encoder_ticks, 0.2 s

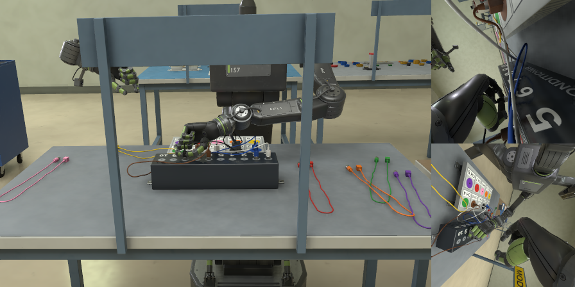R joints 89 92 -86 93 -24 83 27, 394 -368 271, 65 57 -51, -65 76 1, 13, tips 15 27 124, 15 66 125, 6 43 74, -10 40 66, -22 39 59. L joints 61 10 -88 88 18 -20 -26, 498 -201 92, 82 -39 -42, 41 91 -4, 0, tips 13 -37 104, 18 -58 108, 6 -45 63, -10 -43 56, -22 -42 51. Torso joints 456. Base. Camera 1724 -40 530, -95 -5 -31, -5 100 -2
3063,3092,1072,3105,1776,2993,2353,13,15,27,124,15,66,125,6,43,74,-10,40,66,-22,39,59,2743,2159,1045,3055,2250,1820,1755,0,13,-37,104,18,-58,108,6,-45,63,-10,-43,56,-22,-42,51,456,0,0,2048

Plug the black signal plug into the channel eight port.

3064,3091,1072,3104,1775,2993,2354,13,15,27,124,15,66,125,6,44,74,-10,40,67,-22,39,59,2749,2161,1040,3059,2256,1809,1756,0,14,-36,104,18,-58,108,6,-45,62,-10,-43,55,-21,-42,50,455,0,0,2048
